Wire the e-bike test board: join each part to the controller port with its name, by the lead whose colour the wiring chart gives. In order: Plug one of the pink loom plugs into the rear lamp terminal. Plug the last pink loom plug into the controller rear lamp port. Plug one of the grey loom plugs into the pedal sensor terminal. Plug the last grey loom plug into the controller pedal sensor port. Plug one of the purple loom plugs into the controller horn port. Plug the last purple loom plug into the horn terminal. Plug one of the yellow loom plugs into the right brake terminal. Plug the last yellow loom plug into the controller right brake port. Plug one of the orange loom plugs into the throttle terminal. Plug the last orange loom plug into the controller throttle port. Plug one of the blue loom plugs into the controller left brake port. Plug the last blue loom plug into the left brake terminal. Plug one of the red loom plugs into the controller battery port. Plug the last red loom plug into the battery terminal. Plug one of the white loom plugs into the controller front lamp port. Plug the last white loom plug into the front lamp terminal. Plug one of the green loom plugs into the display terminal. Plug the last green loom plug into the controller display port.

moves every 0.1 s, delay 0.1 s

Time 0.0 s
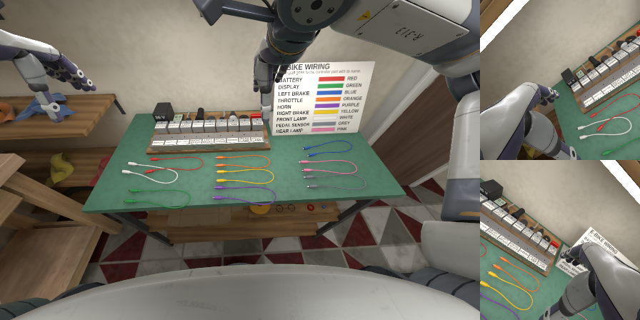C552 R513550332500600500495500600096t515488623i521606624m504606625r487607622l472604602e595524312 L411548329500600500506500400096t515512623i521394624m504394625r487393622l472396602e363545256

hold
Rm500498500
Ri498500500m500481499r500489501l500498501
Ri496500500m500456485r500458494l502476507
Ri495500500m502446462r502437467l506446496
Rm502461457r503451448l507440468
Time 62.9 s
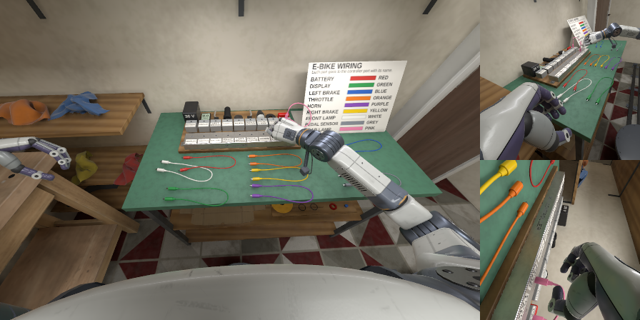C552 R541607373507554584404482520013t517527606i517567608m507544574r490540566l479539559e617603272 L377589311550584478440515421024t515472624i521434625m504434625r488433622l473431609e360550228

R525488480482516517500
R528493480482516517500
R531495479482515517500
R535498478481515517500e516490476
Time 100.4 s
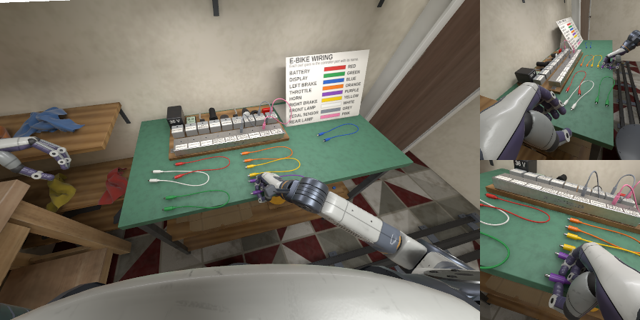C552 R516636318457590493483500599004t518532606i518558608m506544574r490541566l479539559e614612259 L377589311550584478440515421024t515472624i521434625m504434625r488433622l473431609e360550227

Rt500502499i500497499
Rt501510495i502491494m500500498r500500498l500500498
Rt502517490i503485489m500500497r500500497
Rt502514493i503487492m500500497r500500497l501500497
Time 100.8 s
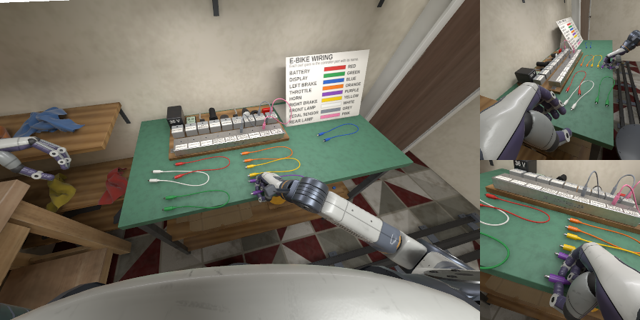C552 R516636318457590493483500599001t518534606i519556607m506544573r490541565l479539558e614612259 L377589311550584478440515421024t515472624i521434625m504434625r488433622l473431609e360550227

Rt501508496i501492496m500500497r500500497
Rt500506497i501493497m500500497r500500497l501501497
Rm500500497r500500497
Rm500500497r500500497l500500498
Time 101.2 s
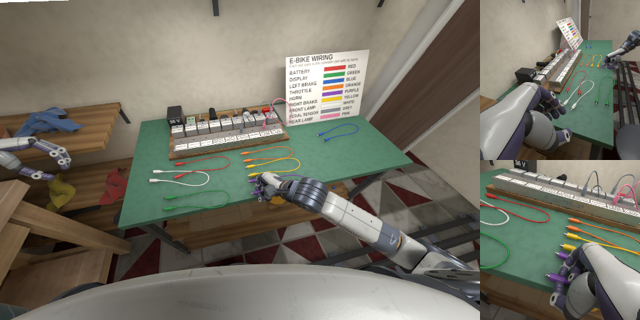C552 R516636318457590493483500599001t518534606i519556607m506544569r490541561l479540555e614612259 L377589311550584478440515422024t515472624i521434625m504434625r488433622l473431609e360550227

R500500500m500500497r500501497l500500498
R500495500
R500488501i502493496m500500497r500501498l500501498
R499474506502498499500
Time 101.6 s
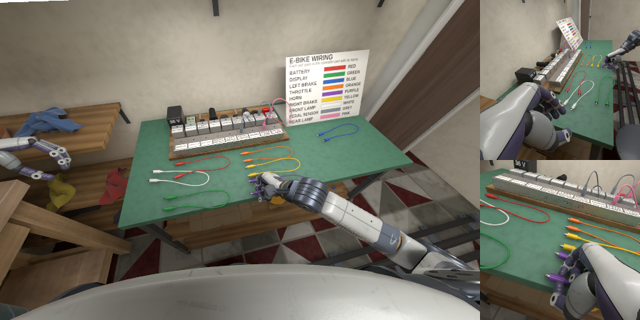C552 R516635318457590493483500599001t518534606i519557608m506544565r490541558l479540553e614612260 L377589311550584478440515422024t515472624i521434625m504434625r488433622l473431609e360550227

R498461512504496497500
R495445525508493494500t501507496m500501499r499501499l500501499
R492435534511490491500t501508496i500492495
R488429532515487489500r500501499e479473569
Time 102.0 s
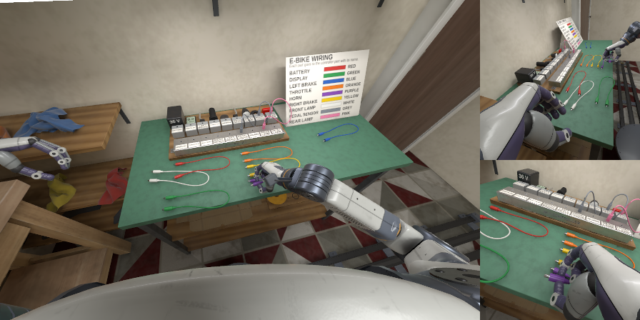C552 R515619325462593497477494597001t518534606i520557608m506544563r490542556l478541551e609608276 L377589311550584478440515422024t515472624i521434625m504434625r488433622l473431609e360550228

R486429522517485486500t501507497i501493496e477467566
R484429512519483485500e474462562
R482430505521482484500t501507496e471458557
R481430498522481483500e471452553
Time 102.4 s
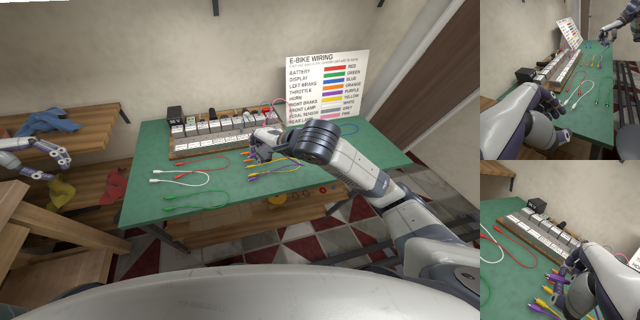C552 R511592333479597513455478587002t518534606i519556607m506545563r490543556l478541551e600595300 L377589311550584478440515422024t515472624i521434625m504434625r488433622l473431609e360550227

R481429493522481483500e470445548
R483430491521482484500
R486430490519483485500
R490430486517485487500e486426523
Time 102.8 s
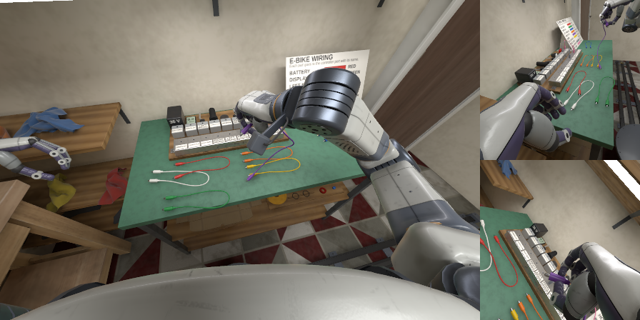C552 R504564332494592538430469565001t519534606i519557607m506545563r490543556l478541551e589573317 L377590311550584478440515422024t515472624i521434625m504434625r488433622l473431609e360550227

R494430483515486488500e496418513
R502435484512490491500i501492495e507425502
R511443488509492493500t500510495i501490494e509445495
R520456494506494496500t500506497i501493496
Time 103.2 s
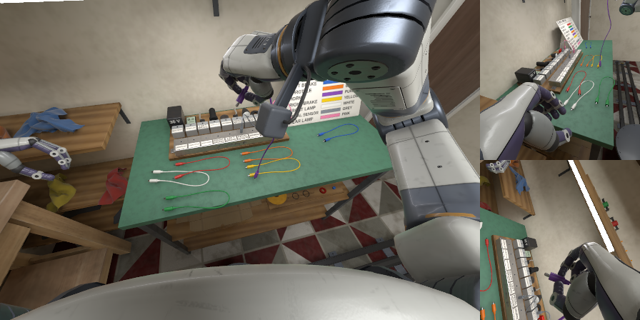C552 R503538327500584554417470546001t519534606i519556607m506545563r490543556l478541551e589545319 L377590311550584478440515422024t515472624i521434625m504434625r488433622l473431609e360550228

R526469498505496497500
R531484502504497498500
R532493503503497498500
R532499504502497498500
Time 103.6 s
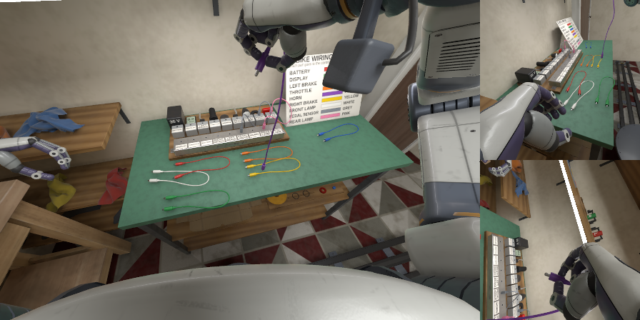C552 R513527326500580560413470539001t518534606i519556607m506545563r490543556l478541551e598543315 L377589311550584478440515421024t515472624i521434625m504434625r488433622l473431609e360550227

R531501504502498497500
R531503505503498497500
R531505507503498497500
R530513512503498498500
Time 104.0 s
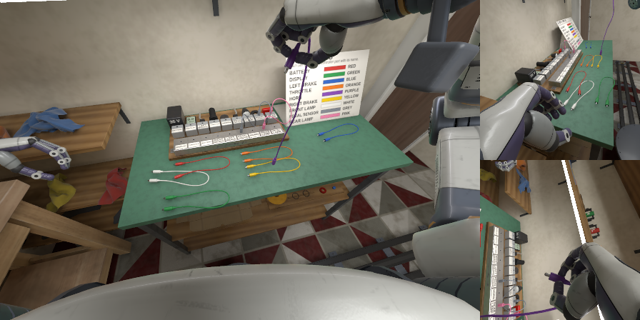C552 R525528328500578563411472535001t518534606i519556607m506545563r490543556l478541551e609549308 L377589311550584478440515421024t515472624i521434625m504434625r488433622l473431609e360550227

R525522519503497497500
R513535535504496496500e514543484
R500545549505495496500e503549490
R489555556507494495500
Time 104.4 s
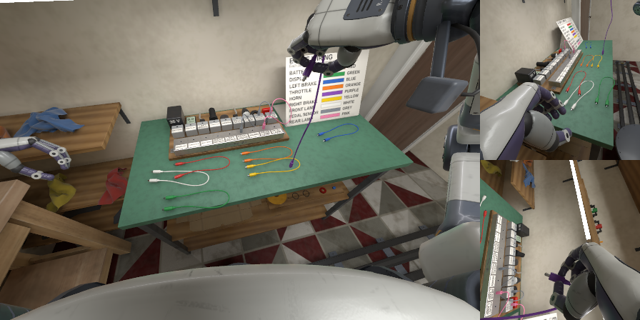C552 R533537338500575566408474529001t518534606i519556607m506545563r490543556l478541551e615564302 L377589311550584478440515422024t515472624i521434625m504434625r488433622l473431609e360550228

R483560554509493493500t501508496i502491495
R481564548511492492500t501511494i502489493
R481565544512490491500t501512493i502488492
R482565542513489491500t501514492i501486491
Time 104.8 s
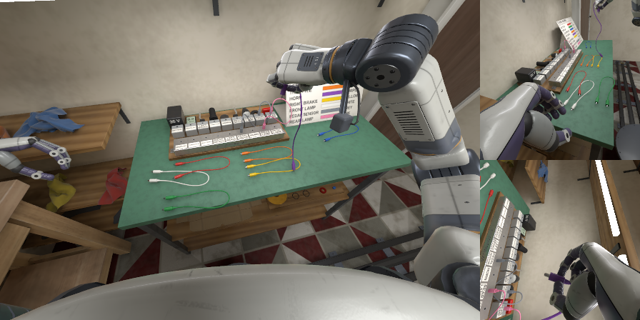C552 R527560358500567574404480518001t519535606i520556607m506545563r490543556l478541551e613580298 L377589311550584478440515421024t515472624i521434625m504434625r488433622l473431609e360550227

R483564541513489491500t502516491i503484490
R484565539513490491500t501517490i503484489
R484563538512490492500t502519489i504482488
R485562536511491492500
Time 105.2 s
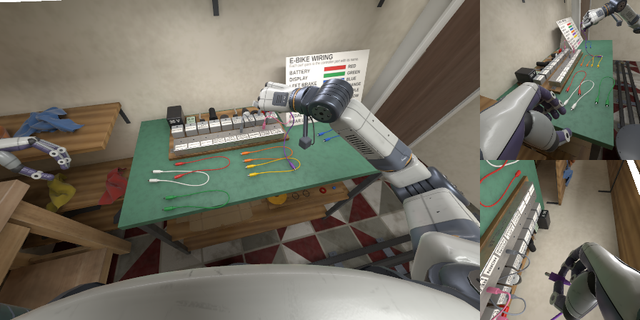C552 R521584374496554584400491501001t519535605i519556607m506545563r490543556l478541551e610591295 L377589311550584478440515422024t515472624i521434625m504434625r488433622l473431609e360550227

R486559534509493494500
R488553529507495495500
R490541524505496497500
R492528516
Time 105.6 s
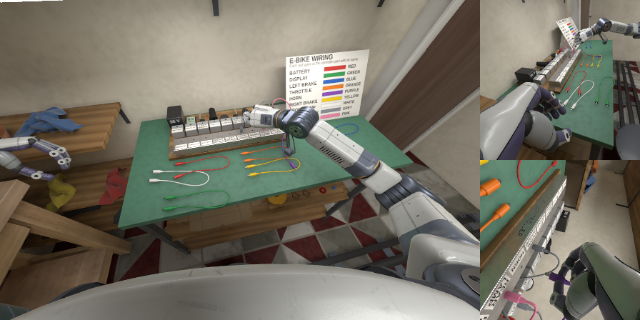C552 R516606387493545589400499492000t519535606i519556607m506545563r490543556l478541551e604596296 L377589311550584478440515422024t515472624i521434625m504434625r488433622l473431609e360550227

R495517510
R497508505t501515492i503485491
Rt500510495i502489494m500501499r499501499l500501499
Rt500508496i502491495
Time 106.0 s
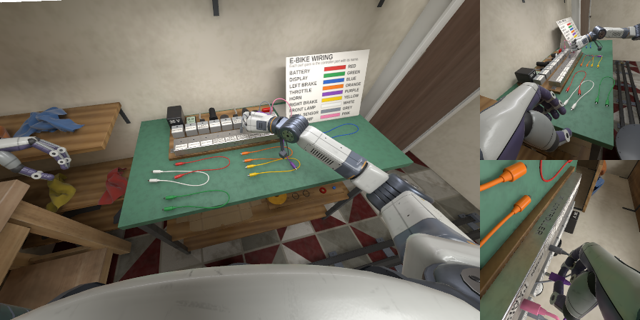C552 R514612390492544590400500491001t519535606i519556608m506545563r490543556l478542551e602597297 L377589311550584478440515422024t515472624i521434625m504434625r488433622l473431609e360550227

hold
Rl500500501
hold
hold
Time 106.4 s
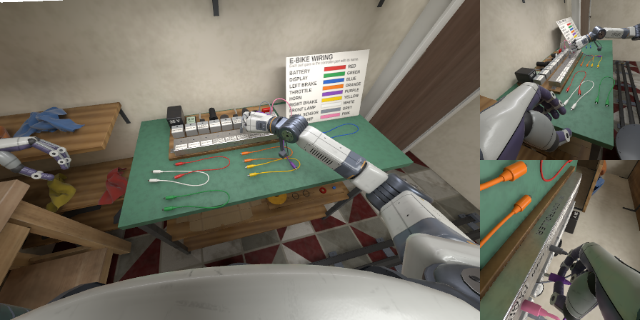C552 R514612390492544590400500491002t518535606i519556608m506546562r489543555l478542550e602597297 L377589311550584478440515422024t515472624i521434625m504434625r488433622l473431609e360550227

R501503500499500507500
R501506501499500513500
R502507501499500511500
R501505501
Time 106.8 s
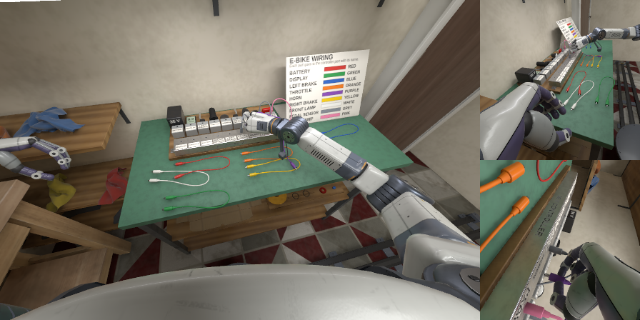C552 R514613391487544589401490491002t518534606i519556608m506546562r489543555l477542551e603598295 L377589311550584478440515422024t515472624i521434625m504434625r488433622l473431609e360550227

R500504500
R499504500
R499504500
R500504500
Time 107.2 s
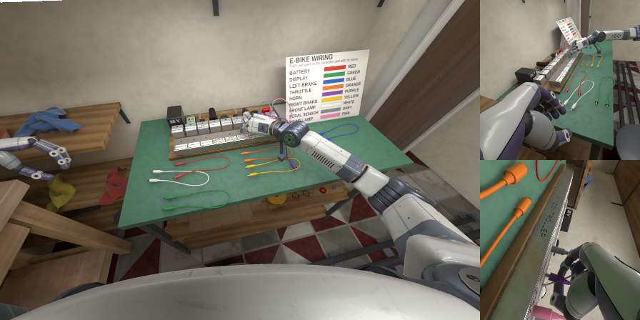C552 R514615391486544589401488491002t518535606i519556608m506546562r489543555l477542551e603598295 L377589311550584478440515421024t515472624i521434625m504434625r488433622l473431609e360550227

hold
Rt501510495i501490494m500499501r500500501
R500502500500500500500t502512494i502488493
Rt502514493i502486492
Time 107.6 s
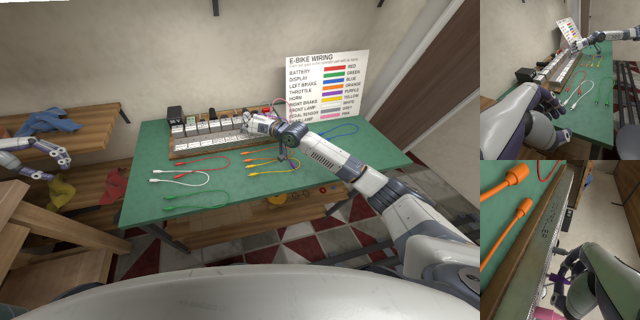C552 R514615391486543589401488491001t518535606i519556608m506545562r489543556l477542551e603599295 L377589311550584478440515422024t515472624i521434625m504434625r488433622l473431609e360550228

R500502500t502516492i503485491
R500504499t503519489i504482488
R499506498t503520488i503481486
R499508498
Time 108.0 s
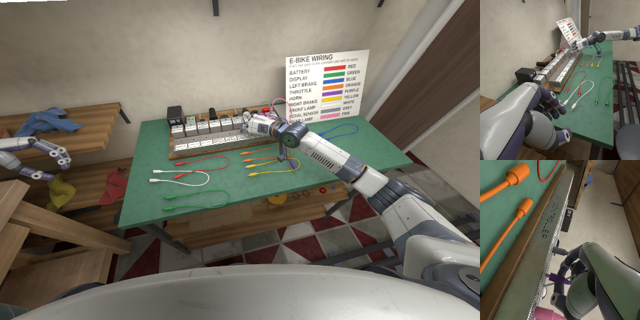C552 R514616391486543589401488491000t517535606i519556608m506545563r489543556l477542551e603599294 L377589311550584478440515422024t515472624i521434625m504434625r488433622l473431609e360550228

R499509498i504481487
R500510498
R500510499
R500510499
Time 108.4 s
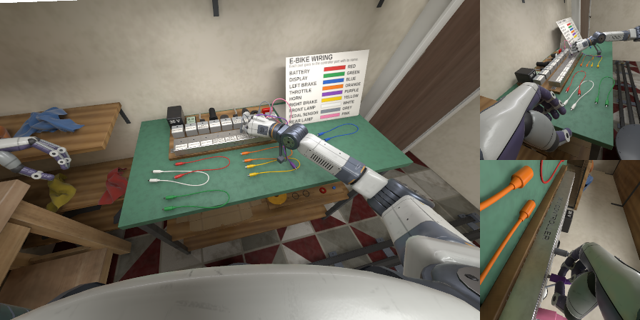C552 R514617390486542589401487491000t516535606i519556608m506545563r489543556l477542551e603599294 L377589311550584478440515422024t515472624i521434625m504434625r488433622l473431609e360550228

R500511500
R500511500
R500512500
hold
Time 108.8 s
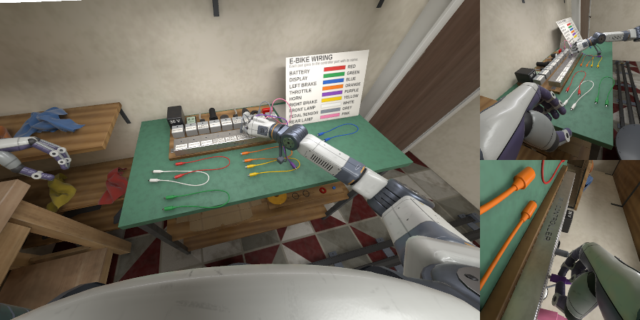C552 R514617391486542590401487490000t515535606i519556608m506545563r489543556l477542551e603600294 L377589311550584478440515422024t515472624i521434625m504434625r488433622l473431609e360550228

R500512500
R500510500
R501510500
R501511500
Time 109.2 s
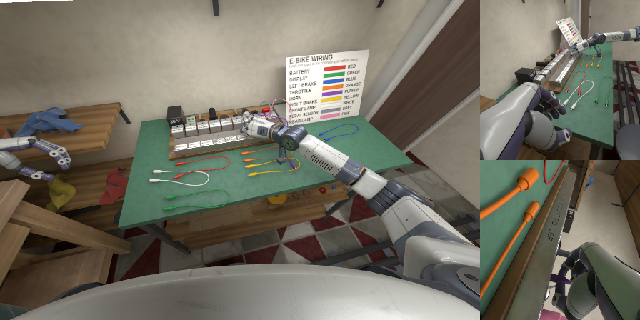C552 R514618390486542590401487491000t515535606i518556608m506545563r489543556l477542551e603600294 L377589311550584478440515422024t515472624i521434625m504434625r488433622l473431609e360550228

R501512500
hold
Rt507519489
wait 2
R501509500
R501507500
R501505500
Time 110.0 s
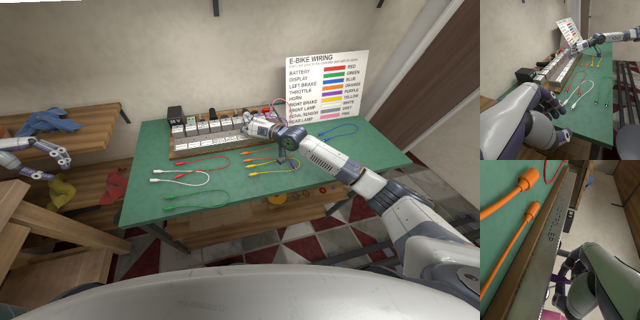C552 R514618391486542589401487490000t516535606i519556608m506545563r489543556l477542551e603600294 L377589311550584478440515422024t515472624i521434625m504434625r488433622l473431609e360550228

R501502500
R501500500
R501499500
R501499499
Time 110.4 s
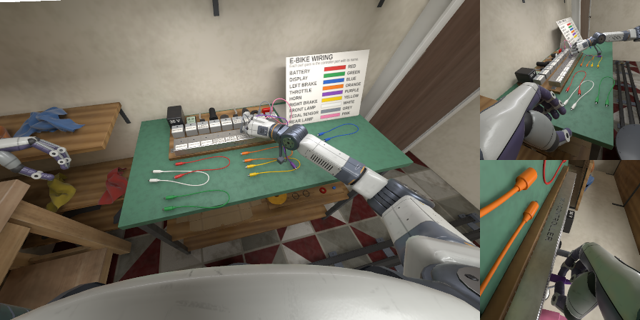C552 R514617390486543589401488491000t517535606i519556608m506545563r489543556l477542551e603599294 L377589311550584478440515422024t515472624i521434625m504434625r488433622l473431609e360550228

R501499499
hold
hold
Rt502511494i502490494
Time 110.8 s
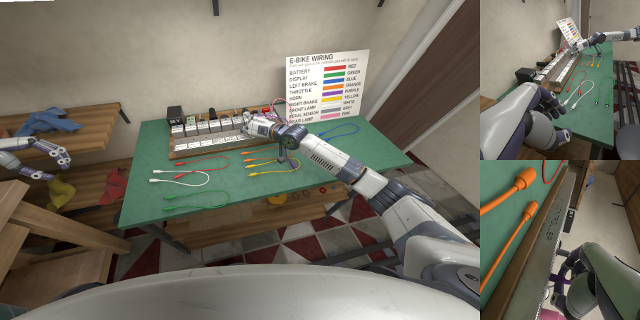C552 R514617390486543589401488491001t518535606i519556608m506545563r489543556l477542551e603599294 L377589311550584478440515421024t515472624i521434625m504434625r488433622l473431609e360550227

Rt499500500i500499500
Rt500498500i500502500
Rt500496500i500504499
Rt500493499i499510499m500499503r500499502l501499502
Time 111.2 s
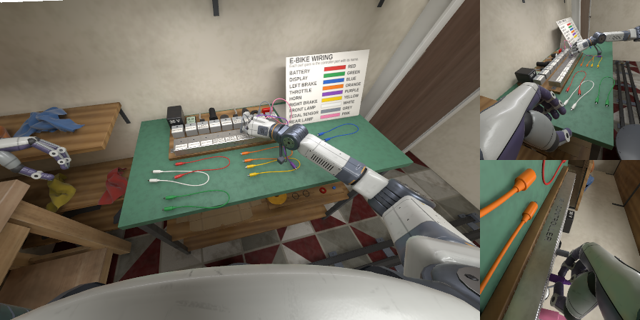C552 R514617390486543589401488491005t517532606i518559608m506545563r489543556l477542551e603599294 L377589311550584478440515422024t515472624i521434625m504434625r488433622l473431609e360550227

Rt500492502i499510499m500499506r500498506l500499503
Rt500497500i499505500m500500506r500499503l501498505
Rm500500506r501497504l501499503
R500498495m500500505r501498504l501498504
